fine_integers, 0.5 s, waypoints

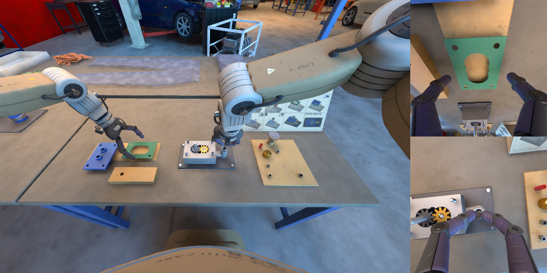R 447 -77 95, 35 -6 -93, -15 -99 0, 8, tips 0 -13 145, 0 12 146. L 473 299 44, 0 -35 -94, 100 -1 0, 98, tips 0 58 146, 0 -57 147. Base. Head 0 48. Camera 108 2 516, 67 0 -75, 0 -100 0
44666,-7693,9547,30521,-2316,5606,848,0,-1273,14541,0,1235,14604,47324,29892,4433,20316,20208,-3682,9834,0,5804,14634,0,-5691,14679,0,0,0,24,8386

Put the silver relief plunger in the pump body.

44720,-7688,9125,30521,-2308,5607,0,0,-197,14155,0,-259,13957,47285,29860,4435,20342,20230,-3699,9867,0,5819,14631,0,-5723,14675,36,61,0,151,8351
